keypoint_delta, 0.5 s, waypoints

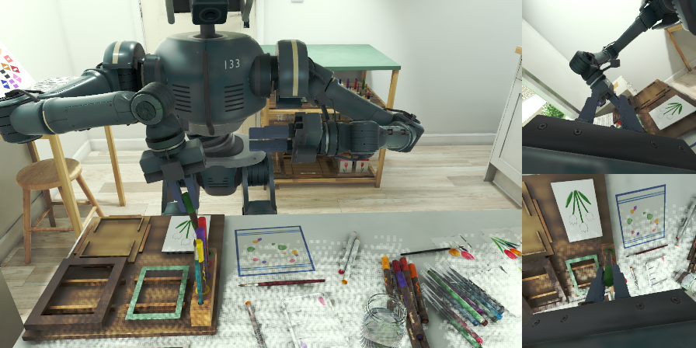R -142 420 654, 20 98 1, 97 -20 11, 15. L -11 304 699, -100 1 -4, -2 83 56, 34. Base. Camera 601, 0 48 88, 100 0 0

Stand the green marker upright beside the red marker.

R536505502481498507453509492 L500500500 B500500500
